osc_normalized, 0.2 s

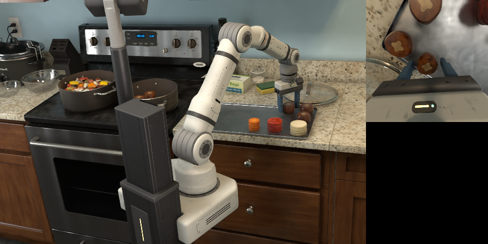R 651 7 29, -1 0 -100, -93 37 1, 69. Base. Camera -996 -1084 923, 62 66 -43, 69 -71 -10

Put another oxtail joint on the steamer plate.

[0.002, 0.000, 0.002, 0.000, 0.000, 0.000, 0.10, 0.000, 0.000, 0.000]
